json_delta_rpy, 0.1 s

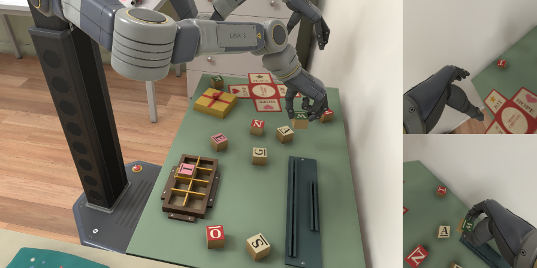R 602 -63 113, 0 0 -100, 96 29 0, 30, tips 15 23 125, 24 68 126, 6 68 126, -10 41 59, -21 40 54. L 562 220 172, 0 0 -100, -100 0 0, 96, tips 15 12 123, 21 -106 124, 4 -106 125, -13 -107 122, -28 -104 102. Base. Camera 589 -789 626, -25 72 -65, 95 32 -1

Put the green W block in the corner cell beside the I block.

{"right": {"position": {"x": -12.8, "y": -9.1, "z": -0.6}, "rotation": {"roll": 0.0, "pitch": 0.1, "yaw": 4.1}, "grip": 0.16}}
